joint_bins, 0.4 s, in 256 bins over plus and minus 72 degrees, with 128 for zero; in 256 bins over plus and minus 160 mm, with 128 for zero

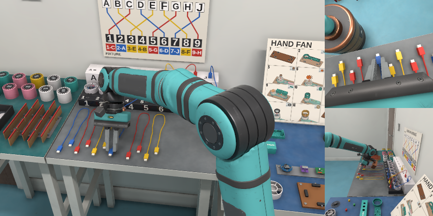R joints -4 16 97 18 88 38, 710 118 822, -36 27 -89, 61 79 0, 13. Base. Camera -111 387 1607, 70 -39 -59, -49 -87 0

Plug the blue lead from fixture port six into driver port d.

128 125 121 112 118 131 0 128 128 128
